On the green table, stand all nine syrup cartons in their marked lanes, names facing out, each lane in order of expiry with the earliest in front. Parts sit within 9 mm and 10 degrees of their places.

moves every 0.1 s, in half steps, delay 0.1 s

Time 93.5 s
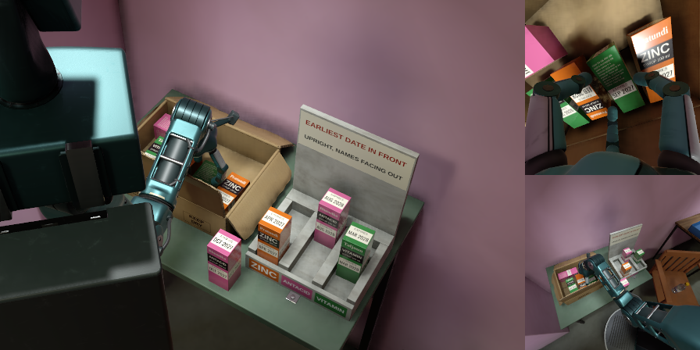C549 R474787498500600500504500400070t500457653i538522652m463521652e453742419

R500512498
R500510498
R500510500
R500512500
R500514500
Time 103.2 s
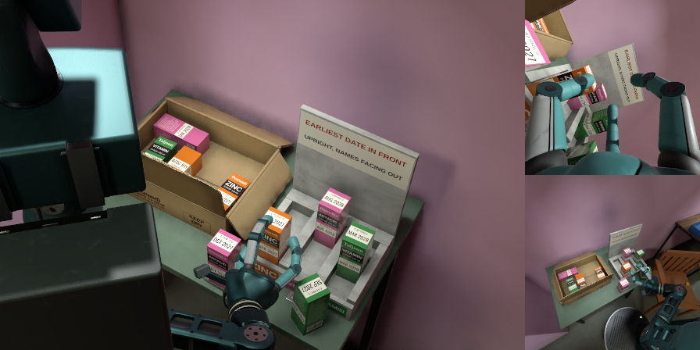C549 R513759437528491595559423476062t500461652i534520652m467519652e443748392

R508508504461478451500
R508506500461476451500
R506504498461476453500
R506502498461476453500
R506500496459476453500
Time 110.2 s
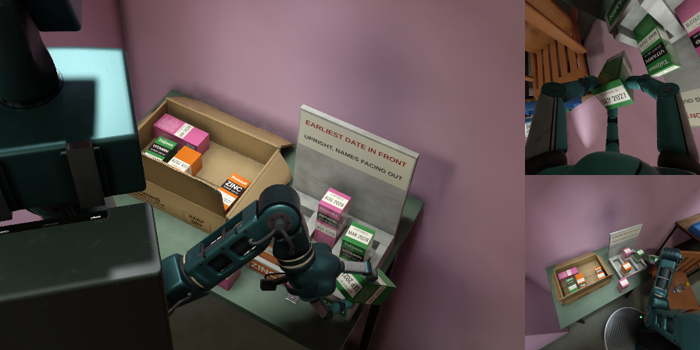C549 R548761414571567522535439571050t500467652i528516652m470517652e459746396

R511510511544552497500m513490495
R509506511544552501500m513490495
R509506511546552503500m513490495
R509504511546552505500i489494496m513490495
R507502510544550507500m513490495
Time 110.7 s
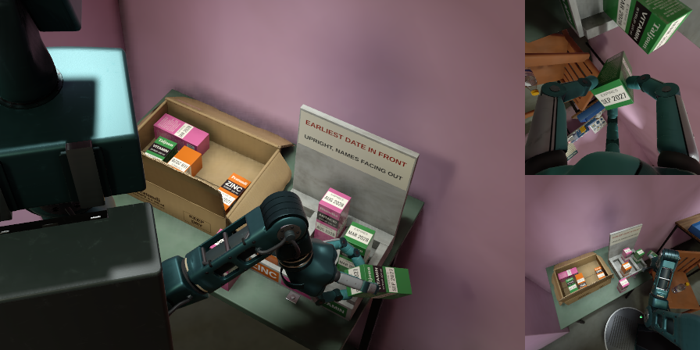C549 R551764416579561512558421518050t500467652i527516652m470517652e460746396

R505500510543550511500m513490495
R505498510543552513500m512490495
R505498510541552517500m512489495
R503496510541550519500m512489495
R501494508541550521500m512489495
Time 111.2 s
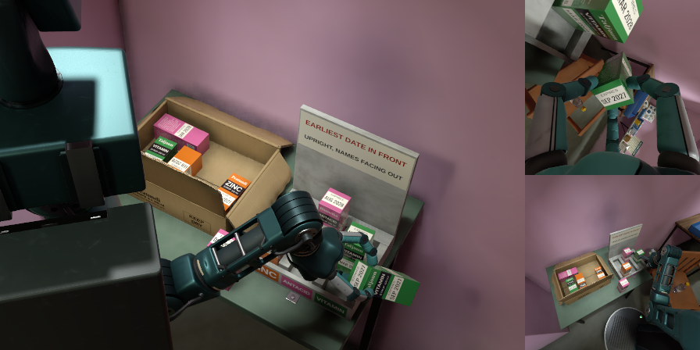C549 R553764419573569500563434458050t500467652i527516652m470517652e466744397

R500490506539550522500m512489495
R496488504536550526500m512489495
R494486504536550530500m512489495
R492484501534550532500m512489496
R490482499532550532500m512489496
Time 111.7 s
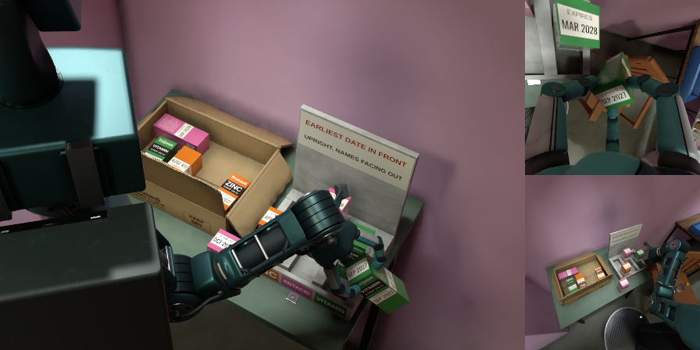C549 R551761420551586496544470415050t500467652i527516652m470517652e475741397

R484480495530550534500m512489496
R481480491526550538500m512489495
R473486486523550542500m512489495
R467498484519548541500m512489495
R465514478515544543500m512489495
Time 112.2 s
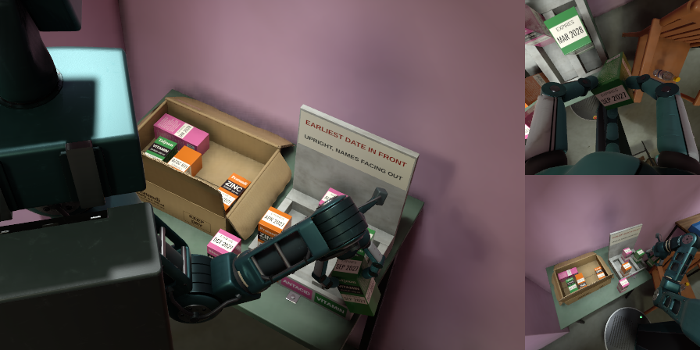C549 R544758418517599502505501400050t500467652i527516652m470517652e481739395

R467528476513540541500m512488495
R475542484512536535500i490494497m512488495
R482552495510532527500m512488495
R490550503507522516500m512488495
R496544506503512508500m512488495
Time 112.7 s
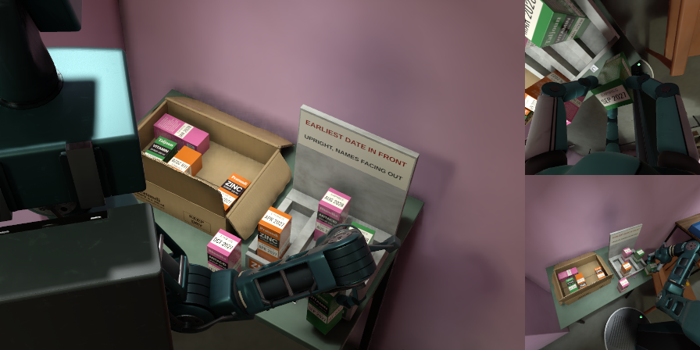C549 R537769415490599512473509404050t500467652i527516652m470517652e478740391

R500534506m512488495
R500524502m512488495
R500518500m512488495
R500514500m512488495
R500508500m512488495
